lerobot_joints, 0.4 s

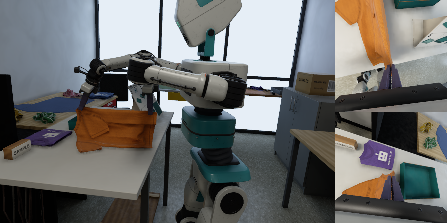R joints 107 39 -110 85 -107 81 61, 624 -318 176, 39 -35 -85, -27 -93 25, 4. L joints 100 -16 -86 87 -80 76 87, 268 -225 172, -7 -25 -96, -27 -93 26, 4. Torso joints 397. Base. Camera 377 981 480, -16 -96 -24, -99 15 4
{"right_j1.pos": 107.4, "right_j2.pos": 38.6, "right_j3.pos": -110.1, "right_j4.pos": 85.4, "right_j5.pos": -107.3, "right_j6.pos": 81.0, "right_j7.pos": 60.9, "right_grip.pos": 3, "left_j1.pos": 99.6, "left_j2.pos": -16.1, "left_j3.pos": -86.4, "left_j4.pos": 87.2, "left_j5.pos": -80.2, "left_j6.pos": 76.1, "left_j7.pos": 87.4, "left_grip.pos": 3, "t1.pos": 397.5, "forward.pos": 0.0, "left.pos": 0.0, "turn_left.pos": 0.0}

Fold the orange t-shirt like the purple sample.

{"right_j1.pos": 107.4, "right_j2.pos": 38.6, "right_j3.pos": -110.1, "right_j4.pos": 85.4, "right_j5.pos": -107.4, "right_j6.pos": 81.0, "right_j7.pos": 60.9, "right_grip.pos": 0, "left_j1.pos": 99.6, "left_j2.pos": -16.2, "left_j3.pos": -86.4, "left_j4.pos": 87.1, "left_j5.pos": -80.3, "left_j6.pos": 76.0, "left_j7.pos": 87.4, "left_grip.pos": 0, "t1.pos": 397.5, "forward.pos": 0.1, "left.pos": 0.0, "turn_left.pos": 0.0}
